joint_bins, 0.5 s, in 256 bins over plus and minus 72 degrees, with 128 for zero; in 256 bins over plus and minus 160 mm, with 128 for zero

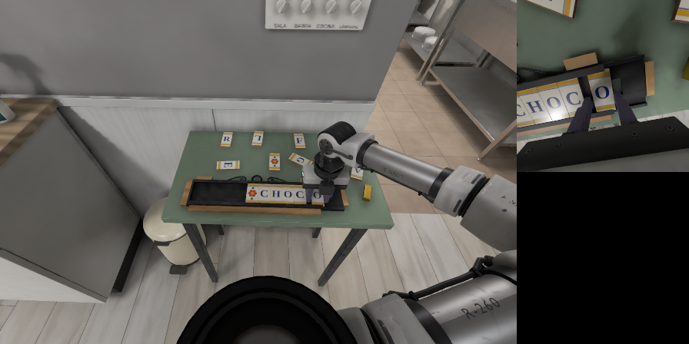R joints 76 98 -102 120 -89 76 -140, 641 -131 22, 0 0 -100, 5 -100 1, 40. Torso joints 606. Camera 247 6 593, 64 5 -77, 8 -100 0

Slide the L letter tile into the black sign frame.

112 130 135 116 135 134 133 112 128
